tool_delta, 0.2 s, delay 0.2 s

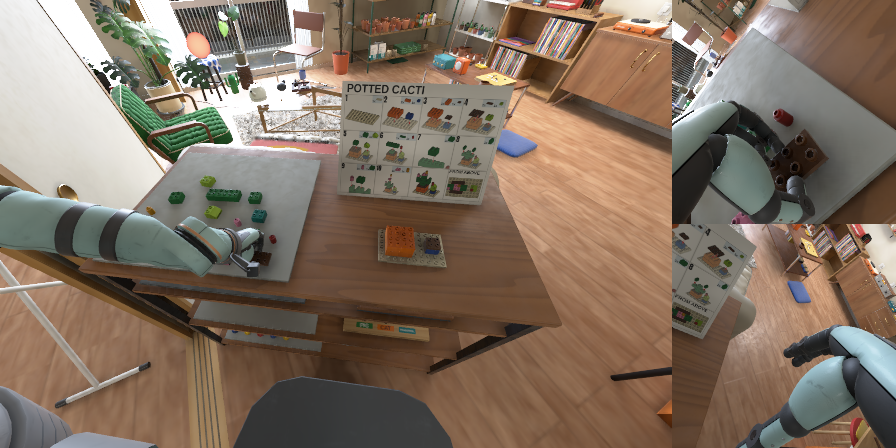R 411 122 254, -4 100 -7, 53 8 85, 81, tips 13 -10 103, 18 89 104, 3 90 105. L -191 468 281, -1 100 -4, -13 -4 -99, 17, tips 14 -18 91, 14 -58 92, 5 -37 57. Base. Head 7 43. Camera 500, -1 78 63, 100 2 0

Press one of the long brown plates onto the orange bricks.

R500500500500500500500t500500500 L542492450498502500485t500497498i500505498m500500497 B500500500 E500500
